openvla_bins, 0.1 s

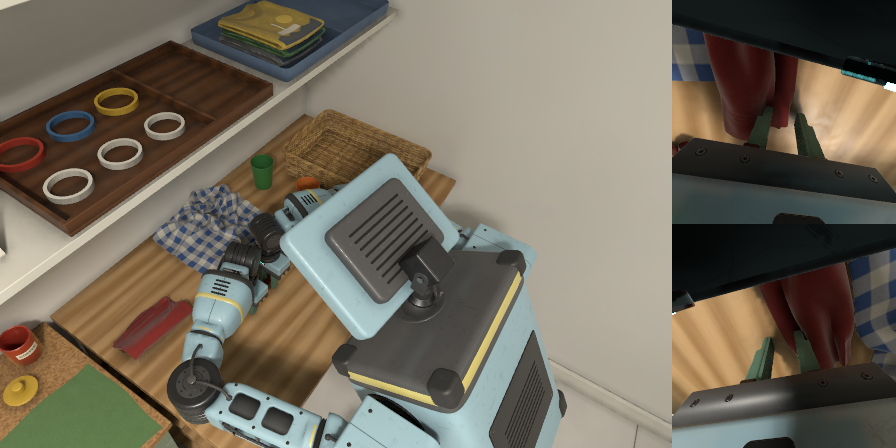R -185 156 1260, -9 66 75, -82 -47 32, 30. L -235 215 1202, -10 66 75, 82 48 -31, 32. Base. Camera 1867, 7 -67 -74

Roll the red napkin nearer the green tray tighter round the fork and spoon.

128 129 129 128 128 128 68 128 129 129 128 128 128 73 128 128 128
